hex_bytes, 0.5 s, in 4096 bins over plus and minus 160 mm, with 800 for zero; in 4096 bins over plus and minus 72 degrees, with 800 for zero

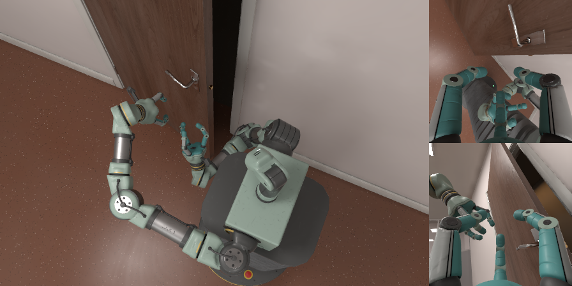R -100 1401 538, -17 -79 59, 39 50 77, 54, tips 0 -35 147, 31 18 146, -31 17 146. L -207 1367 606, 36 81 46, 41 -58 70, 55, tips 0 35 147, 31 -18 147, -31 -18 147. Camera 2475, 0 95 32, 100 0 0

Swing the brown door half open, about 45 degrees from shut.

8018118027F97FC7FE9DF80080080080080080080080080094897BC5760186181C9D8800800800800800800800800800
